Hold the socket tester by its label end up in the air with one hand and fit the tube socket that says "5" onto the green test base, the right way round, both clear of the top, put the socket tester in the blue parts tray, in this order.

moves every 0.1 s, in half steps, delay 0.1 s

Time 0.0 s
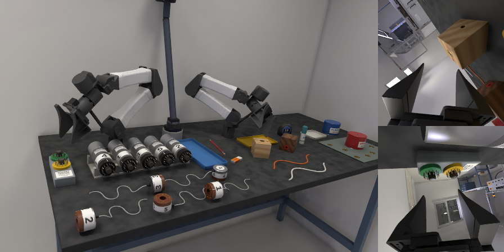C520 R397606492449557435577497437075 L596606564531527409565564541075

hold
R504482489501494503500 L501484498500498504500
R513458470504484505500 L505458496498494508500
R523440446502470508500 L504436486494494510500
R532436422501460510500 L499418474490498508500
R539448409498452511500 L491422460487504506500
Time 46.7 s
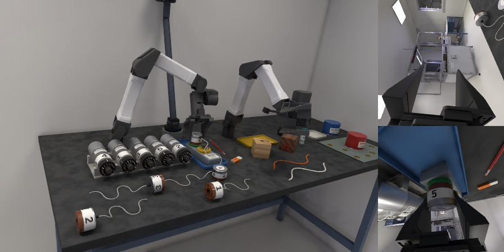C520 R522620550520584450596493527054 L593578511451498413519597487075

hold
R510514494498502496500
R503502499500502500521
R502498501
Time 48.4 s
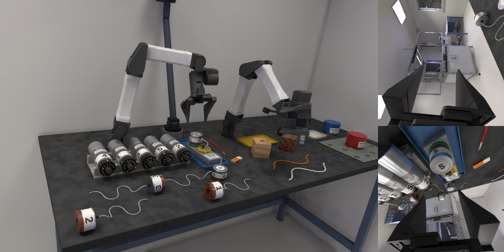C520 R520595543522584450596491527075 L593578511451498413519597487075

hold
hold
hold
hold
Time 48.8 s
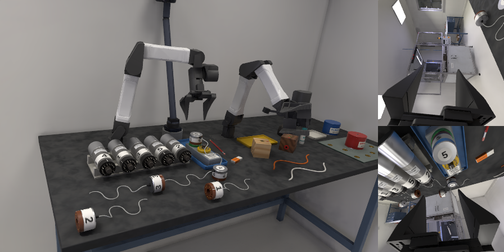C520 R518592540521584449596492527075 L593578511451498413519597487075

hold
hold
hold
hold
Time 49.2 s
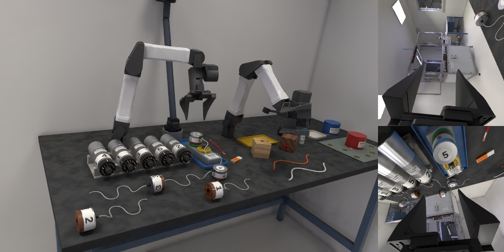C520 R518592540521584449596493527075 L593578511451498413519597487075

hold
hold
hold
hold
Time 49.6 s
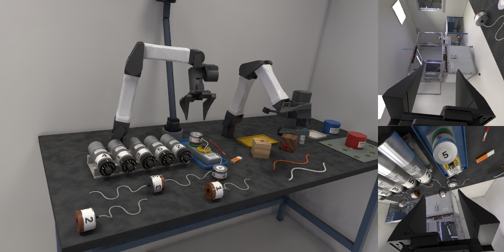C520 R518592540521584449596493527075 L593578511451498413519597487075

done
